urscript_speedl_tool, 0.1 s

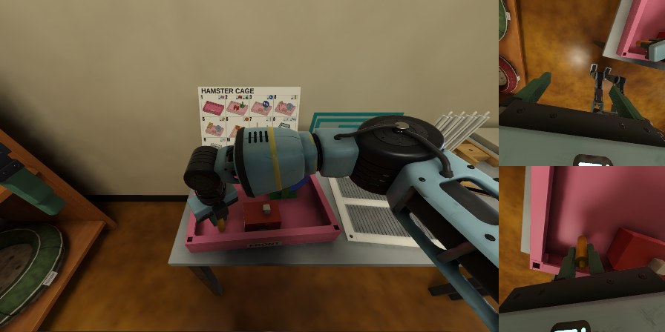R -87 446 230, 0 100 1, 82 0 57, 21. L -329 196 123, -1 100 -2, 100 1 -1, 110. Base. Head 0 45. Camera 1277, 0 71 71, 100 0 0

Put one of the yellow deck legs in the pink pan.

speedl(in_tool([0.003, 0.002, 0.000, 0.00, 0.00, 0.00]), a=5) # right
rq_move(163) # right
speedl(in_tool([0.000, 0.000, 0.000, 0.00, 0.00, 0.00]), a=5) # left
rq_move(0) # left
set_base([0.000, 0.000, 0.00])
set_head([0.00, 0.00])
